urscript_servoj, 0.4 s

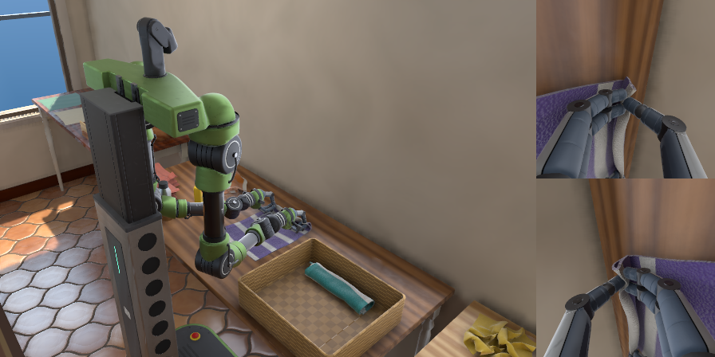R joints -22 -11 92 -121 -26 -59, 582 -108 837, 82 0 -58, -58 0 -82, 0, tips 0 -9 145, 12 5 146, -12 5 146. L joints -25 -10 91 -117 -28 -62, 582 90 836, 82 0 -58, 58 0 82, 0, tips 0 6 142, 12 -7 145, -12 -7 144. Torso joints 629. Base. Camera -565 -1195 1920, 58 66 -48, 76 -65 1
servoj([-0.3867, -0.1875, 1.6084, -2.1058, -0.4521, -1.0238]) # right
rq_move(255) # right
set_thumb([0.000, -0.009, 0.145]) # right
set_index([0.012, 0.005, 0.146]) # right
set_middle([-0.012, 0.005, 0.146]) # right
servoj([-0.4369, -0.1695, 1.5930, -2.0400, -0.4912, -1.0836]) # left
rq_move(255) # left
set_thumb([0.000, 0.006, 0.142]) # left
set_index([0.012, -0.007, 0.145]) # left
set_middle([-0.012, -0.007, 0.144]) # left
set_torso([0.629])
set_base([0.000, 0.000, 0.0000])

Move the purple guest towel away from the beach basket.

servoj([-0.3834, -0.1860, 1.6600, -1.8158, -0.4044, -1.3112]) # right
set_thumb([0.000, 0.011, 0.134]) # right
set_index([0.012, -0.009, 0.138]) # right
set_middle([-0.012, -0.011, 0.138]) # right
servoj([-0.4326, -0.1657, 1.6426, -1.7679, -0.4497, -1.3521]) # left
set_thumb([0.000, -0.008, 0.135]) # left
set_index([0.012, 0.004, 0.140]) # left
set_middle([-0.012, 0.004, 0.140]) # left
set_base([0.000, 0.000, 0.0002])
